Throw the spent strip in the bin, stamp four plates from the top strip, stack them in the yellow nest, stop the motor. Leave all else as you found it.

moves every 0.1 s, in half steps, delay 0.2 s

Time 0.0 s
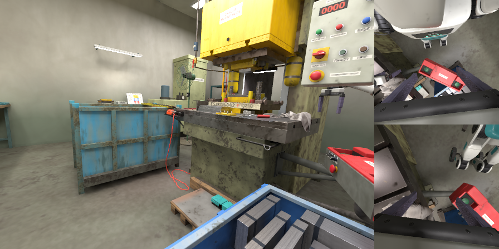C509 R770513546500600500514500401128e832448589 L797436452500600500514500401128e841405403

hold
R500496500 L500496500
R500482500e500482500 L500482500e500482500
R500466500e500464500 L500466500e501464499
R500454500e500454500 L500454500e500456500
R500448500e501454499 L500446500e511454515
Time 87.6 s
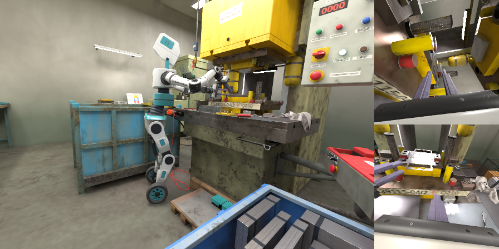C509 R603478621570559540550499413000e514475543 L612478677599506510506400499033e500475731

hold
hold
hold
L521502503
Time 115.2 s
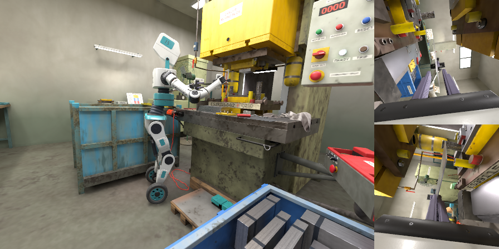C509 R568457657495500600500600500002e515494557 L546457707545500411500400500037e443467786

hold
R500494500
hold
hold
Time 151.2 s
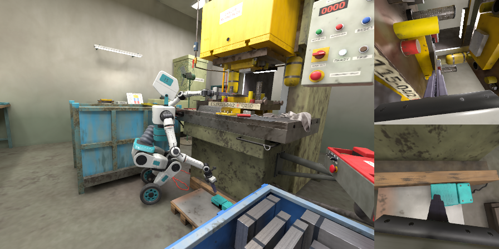C509 R574706577539591511543493410000e481611567 L612482667599500511500400500002e486490705

R500536500
R500530500500500500500
R500528500
R500530500 L500500500
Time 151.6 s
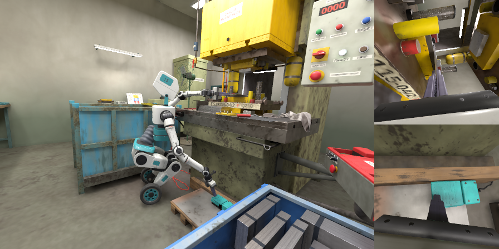C509 R574716577539591511542493410000e487610572 L612482667599500511500400500002e486490705

R499522499
hold
hold
hold
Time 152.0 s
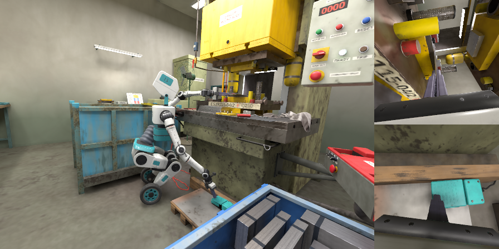C509 R574719577539591512542493410000e491609575 L612482667599500511500400500002e486490705

hold
R500508500
R500488500
R499464499
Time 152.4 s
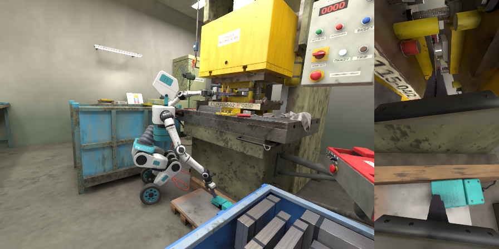C509 R574719577539591511542493410000e491609575 L612482667599500511500400500002e486490705

R490444495500498500500
R479428492499498501500e439504456
R458426484497496505500e433498450
R438436475498492510500e436490444
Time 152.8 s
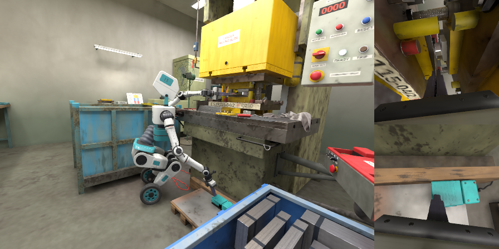C509 R574712577538592511543493410000e484611569 L612482667599500511500400500002e486490705

R426444472497490511500
R424450472495490512500
R426454472496492514500
R433456474498492513500
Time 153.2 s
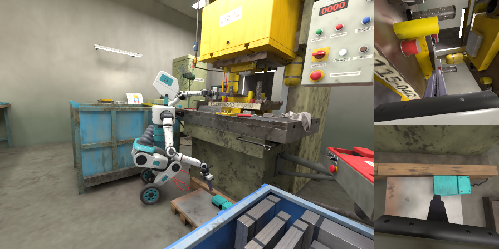C509 R562698572533594511547493412000e470609557 L612482667599500511500400500002e486490705

R446464479498492510500
R460476485498496507500
R479488492498498504500
R493496498
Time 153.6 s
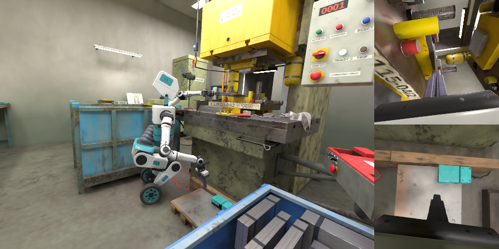C509 R548688567524596510553495415000e460603547 L612482667599500511500400500002e486490705

hold
hold
hold
hold
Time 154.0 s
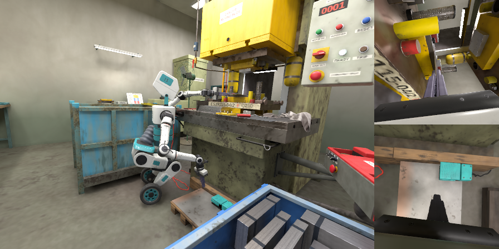C509 R545687566523597509554496416000e459602545 L612482667599500511500400500002e486490705

R500498500
R500496500
R500492500e498496504 Le501494501
R500488500e500490506 Le503488503
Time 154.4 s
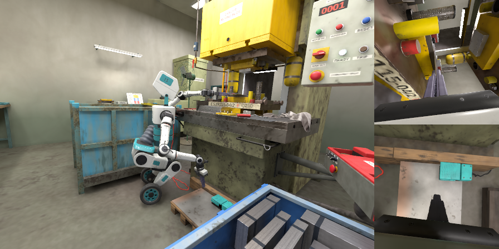C509 R545687566522597509554496416000e459602545 L612482667599500511500400500002e486490705

R500486500e500484503 Le503484503
R499484499e500482500 L500502500e501482504
R500480500e500478500 Le501480504
R500476500e500476500 Le504478504
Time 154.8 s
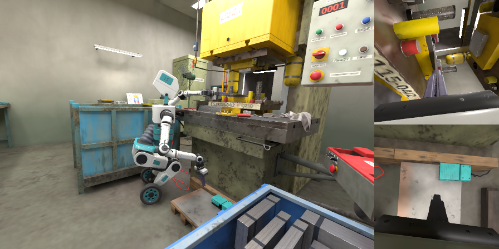C509 R545684566523597509554496416000e459600546 L612482667599500511500400500002e486487705

R500472500e500472500 Le504476504
R500470500e500470500 Le504474504
R500468500e500468500 Le504472504
R500466500e501466501 Le505470503
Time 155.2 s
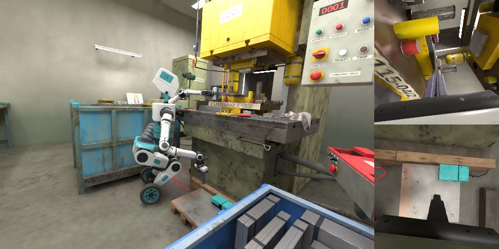C509 R545679566523597509554496416000e459594546 L612482667599500511500400500002e486483706

R500462500e501462501 Le507470505
R500460500e500460500 Le507468505
R500460500e500460500 Le508468503
R500458500e500460500 Le508470503
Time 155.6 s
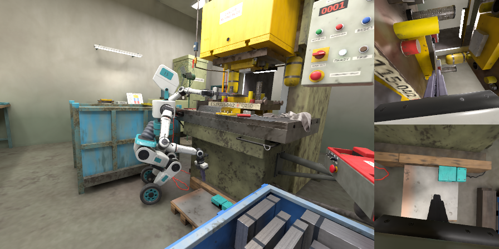C509 R545671566522597509554496416000e459587546 L612482667599500511500400500002e488476707

R500456500e500460500 Le508470503
R499456501e499458499 Le508470500
R499456501e500458497 Le508472500
R500454500e500458497 Le510474502
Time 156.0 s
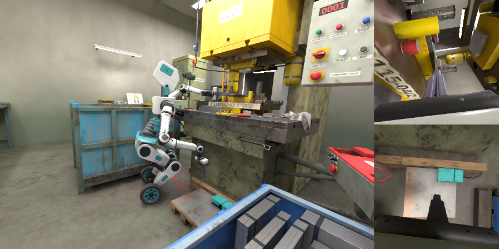C509 R545662566523597509554496416000e459578546 L612482667599500511500400500002e489469708

R500456500e501458499 Le510474502
R500458500e500458500 Le510472499
R500460500e501458501 Le510474499
R500460500e501460501 Le510474499
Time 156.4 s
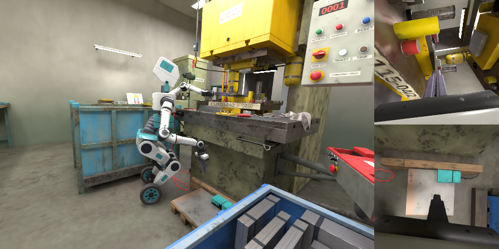C509 R545652566522597509554496416000e458568545 L612482667599500511500400500002e491463709

R500460500e501460501 Le510476499
R500458500e500460500 Le510476499
R500460500e500460500 Le510476499
R500462500e503460500 Le510478499
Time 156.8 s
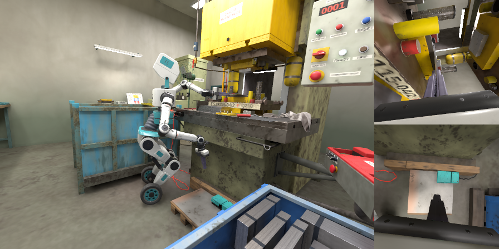C509 R545643566522597509554496416000e458559545 L612482667599500511500400500002e494458708

R500462500e503460500 Le510478496
R500462500e501460501 Le510478496
R500464500e503460503 Le510478496
R500468500e501462504 Le510478496
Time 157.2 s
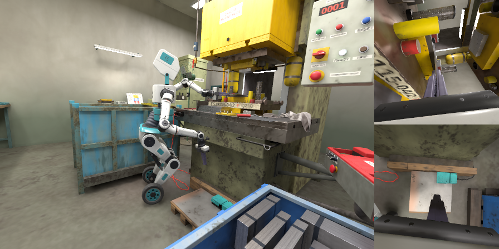C509 R545634566522597509554496416000e458551545 L612482667599500511500400500002e496453708

R500472500e501466504 L500500500e509482498
R500474500e501472501 Le507486499
R500476500e500476500 Le506488497
R500478500e500480500 Le504490499
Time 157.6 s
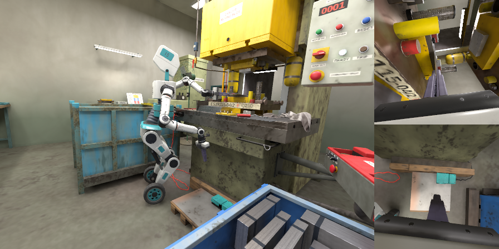C509 R545627566522597509554496416000e459542546 L612482667599500511500400500002e498448707

R500482500e500482500 Le504490499
R500484500e501486499
R500488500e501488499
R500492500e500492500 L500498500
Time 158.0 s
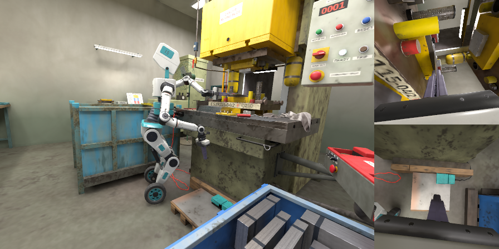C509 R545623566523597509554496416000e459538546 L612482667599500511500400500002e499446707

R500496500
hold
hold
hold
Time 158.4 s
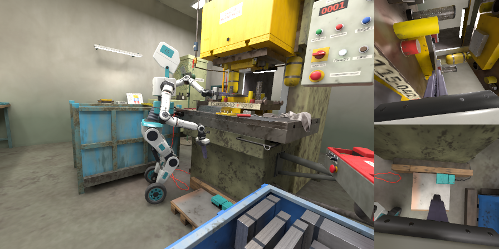C509 R545621566522597509554496416000e459536546 L612482667599500511500400500002e499445707

R507472496502500496500
R516442494506502492510
R525418491509504486507
R529404490511504485508
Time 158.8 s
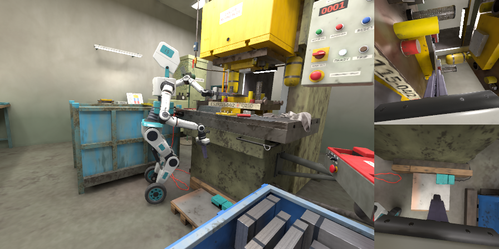C509 R546619565524597510554495416000e458535545 L612482667599500511500400500002e499445707

R530396489509504484500e483478478
R530394489511504482506e485482484
R530394489511504482500e488482484
R532394488511504482508e495484486 L500500500
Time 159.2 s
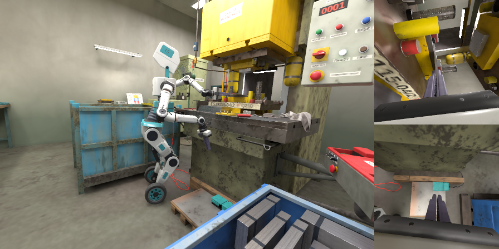C509 R552598563535592516551495414004e455530539 L612482667599500511500400500002e499445707

R532396488509504484500e499486487
R532396488509504484503e503488489
R532394488511504482500e506490492
R530394489512504484500e510492493
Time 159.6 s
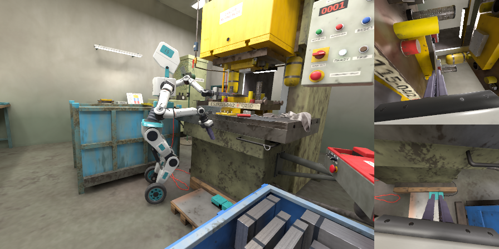C509 R558575561547586521547496412012e453526536 L612482667599500511500400500002e499445707

R530394489511504482500
R530394489511504482505
R532392488511504482500
R533394486511504482504
